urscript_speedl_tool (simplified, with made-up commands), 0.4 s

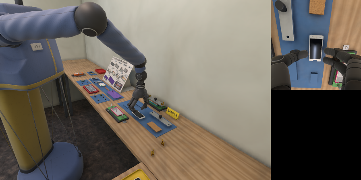R 52 570 922, -1 100 0, -82 -1 -58, 43, tips 0 -34 162, 15 32 159, -15 32 160. Base. Camera 1422, 2 41 91, 100 -5 0

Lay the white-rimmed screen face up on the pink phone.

speedl(in_tool([-0.001, -0.001, 0.070, 0.00, 0.00, 0.00]), a=5)
rq_move(175)
set_thumb([0.000, -0.014, -0.009])
set_index([0.000, 0.015, 0.003])
set_middle([0.000, 0.015, 0.003])
set_base([0.000, 0.000, 0.000])
